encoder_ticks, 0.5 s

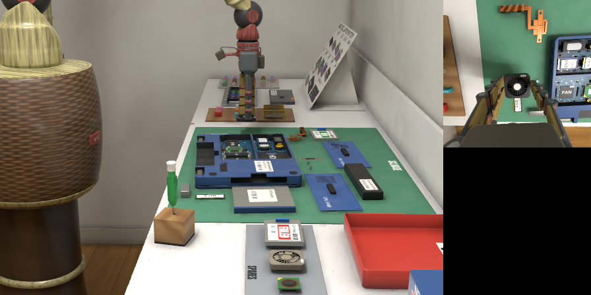R joints -31 31 34 82 -1 34 16, 548 309 75, 0 -1 -100, 26 -97 1, 57. Torso joints 300. Base. Camera 939 -1521 511, -24 93 -28, 97 25 -1
1696,2400,2434,2977,2041,2430,2234,57,300,0,0,2048

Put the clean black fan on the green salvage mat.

1687,2456,2443,2941,2052,2394,2234,72,300,0,0,2048
